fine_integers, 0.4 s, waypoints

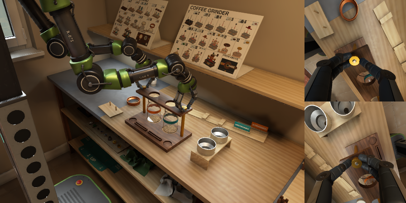R 512 -462 1021, 0 0 -100, -94 34 0, 18, tips 0 -17 145, 12 16 146, -12 20 147. L 511 -170 1022, 1 0 -100, 85 -52 0, 18, tips 0 18 145, 12 -17 146, -12 -18 147. Base. Camera -247 -1043 1623, 58 62 -52, 73 -68 0
51191,-46227,102075,-17997,25730,33,1776,0,-1668,14496,1151,1613,14616,-1152,2022,14724,51119,-16979,102225,-27366,-15402,-120,1841,0,1812,14487,1151,-1716,14638,-1151,-1762,14652,0,0,0

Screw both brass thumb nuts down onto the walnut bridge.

51283,-45961,102074,-25189,18752,47,2195,0,-1868,14440,1151,1816,14561,-1152,2106,14701,51086,-16843,102242,-19590,-24489,-16,2141,0,1887,14455,1152,-1911,14624,-1151,-1861,14626,18,6,4
